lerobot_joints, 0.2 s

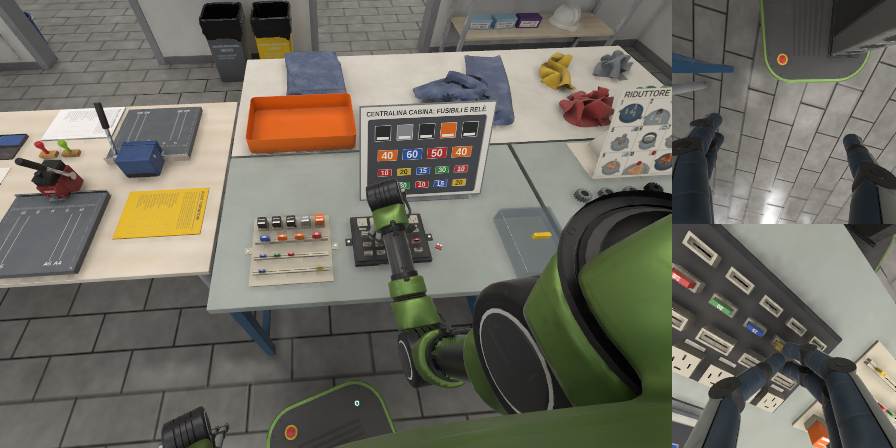R joints 10 4 102 -23 -85 -130, 505 -317 862, -4 16 -99, -47 87 16, 0, tips 0 -7 145, 12 7 146, -12 5 147. L joints 10 -38 111 -12 -108 -16, 129 253 720, 4 2 -100, -99 11 -4, 126, tips 0 75 145, 12 -74 147, -12 -74 147. Torso joints 662. Base. Head -21 56. Camera 98 -25 1655, 52 -20 -83, -35 -94 0
{"right_j1.pos": 9.9, "right_j2.pos": 4.5, "right_j3.pos": 102.0, "right_j4.pos": -22.7, "right_j5.pos": -85.0, "right_j6.pos": -129.9, "right_grip.pos": 0, "right_thumb_x.pos": 0.0, "right_thumb_y.pos": -7.3, "right_thumb_z.pos": 145.3, "right_index_x.pos": 11.5, "right_index_y.pos": 7.2, "right_index_z.pos": 146.5, "right_middle_x.pos": -11.5, "right_middle_y.pos": 5.3, "right_middle_z.pos": 146.9, "left_j1.pos": 10.1, "left_j2.pos": -38.3, "left_j3.pos": 110.5, "left_j4.pos": -11.9, "left_j5.pos": -108.4, "left_j6.pos": -16.1, "left_grip.pos": 100, "left_thumb_x.pos": 0.0, "left_thumb_y.pos": 75.2, "left_thumb_z.pos": 145.4, "left_index_x.pos": 11.5, "left_index_y.pos": -74.1, "left_index_z.pos": 146.5, "left_middle_x.pos": -11.5, "left_middle_y.pos": -74.1, "left_middle_z.pos": 146.5, "t1.pos": 661.8, "forward.pos": 0.0, "left.pos": 0.0, "turn_left.pos": 0.0, "pan.pos": -20.7, "tilt.pos": 56.2}

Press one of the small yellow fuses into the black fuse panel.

{"right_j1.pos": 9.9, "right_j2.pos": 4.3, "right_j3.pos": 101.3, "right_j4.pos": -22.7, "right_j5.pos": -84.3, "right_j6.pos": -129.6, "right_grip.pos": 0, "right_thumb_x.pos": 0.0, "right_thumb_y.pos": -0.3, "right_thumb_z.pos": 142.3, "right_index_x.pos": 11.5, "right_index_y.pos": 2.2, "right_index_z.pos": 144.5, "right_middle_x.pos": -11.5, "right_middle_y.pos": -0.8, "right_middle_z.pos": 143.8, "left_j1.pos": 10.0, "left_j2.pos": -38.3, "left_j3.pos": 110.5, "left_j4.pos": -11.9, "left_j5.pos": -108.4, "left_j6.pos": -16.0, "left_grip.pos": 100, "left_thumb_x.pos": 0.0, "left_thumb_y.pos": 75.2, "left_thumb_z.pos": 145.4, "left_index_x.pos": 11.5, "left_index_y.pos": -74.1, "left_index_z.pos": 146.5, "left_middle_x.pos": -11.5, "left_middle_y.pos": -74.1, "left_middle_z.pos": 146.5, "t1.pos": 661.8, "forward.pos": 0.0, "left.pos": 0.0, "turn_left.pos": 0.0, "pan.pos": -20.7, "tilt.pos": 56.3}
